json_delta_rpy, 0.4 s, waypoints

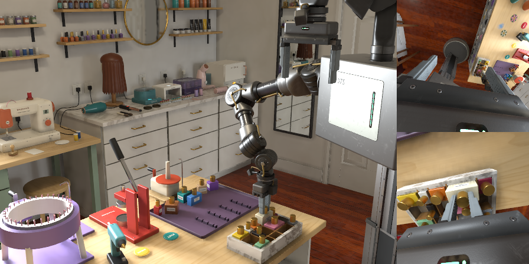R 204 -370 103, 0 0 -100, -88 -48 0, 25. L 401 149 724, 0 0 -100, 45 -89 0, 110. Base. Camera 981 989 881, -33 -90 -28, -94 35 -1

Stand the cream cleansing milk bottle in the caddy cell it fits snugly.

{"right": {"position": {"x": -0.1, "y": 0.1, "z": -25.4}, "rotation": {"roll": 0.1, "pitch": -0.1, "yaw": 0.0}, "grip": 0.00}, "left": {"position": {"x": -0.2, "y": -0.2, "z": 0.2}}, "base": {"forward": 0.1, "left": -0.1, "turn_left": 0.0}}
